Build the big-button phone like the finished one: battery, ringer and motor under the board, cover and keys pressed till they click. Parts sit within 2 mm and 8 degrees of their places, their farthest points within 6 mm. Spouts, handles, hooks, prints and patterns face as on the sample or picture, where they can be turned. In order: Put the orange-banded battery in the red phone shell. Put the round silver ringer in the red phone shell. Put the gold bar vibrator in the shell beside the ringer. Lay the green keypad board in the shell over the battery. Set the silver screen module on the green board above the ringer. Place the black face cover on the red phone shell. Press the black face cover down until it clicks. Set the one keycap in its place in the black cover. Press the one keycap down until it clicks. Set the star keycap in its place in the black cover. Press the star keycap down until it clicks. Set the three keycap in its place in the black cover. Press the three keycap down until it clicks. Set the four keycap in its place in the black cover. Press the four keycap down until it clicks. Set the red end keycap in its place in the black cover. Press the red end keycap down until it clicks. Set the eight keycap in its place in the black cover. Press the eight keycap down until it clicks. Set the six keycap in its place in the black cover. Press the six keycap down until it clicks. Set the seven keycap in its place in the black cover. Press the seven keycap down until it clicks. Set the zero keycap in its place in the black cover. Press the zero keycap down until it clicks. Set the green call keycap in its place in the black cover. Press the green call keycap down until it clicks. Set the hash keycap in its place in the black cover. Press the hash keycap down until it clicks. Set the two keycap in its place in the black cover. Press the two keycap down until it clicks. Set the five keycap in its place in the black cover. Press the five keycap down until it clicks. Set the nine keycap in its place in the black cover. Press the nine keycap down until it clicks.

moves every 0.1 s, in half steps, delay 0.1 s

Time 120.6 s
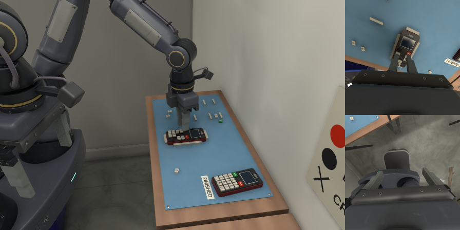C535 R441578333500600500483500402110e374506294 L505619416501600497548497412021e444516440

L606506562502410502500
L600514559502414500500
L579522546502432500500
L556528532502452500500
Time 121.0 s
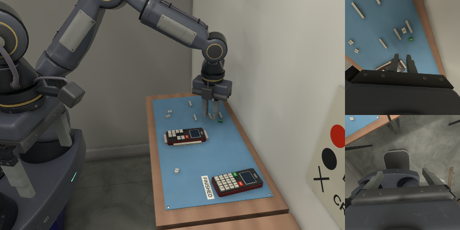C535 R441578333500600500483500402110e374506294 L527620428500600499591500459021e457526436

L525520516502476498500
L508508507
L498498500500500498500
L498498498
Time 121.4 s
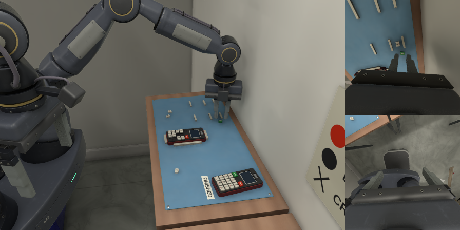C535 R441578333500600500483500402110e374506294 L534624433500600500598500480021e463532435

L498500498
L498512498
L498522500
L498524500
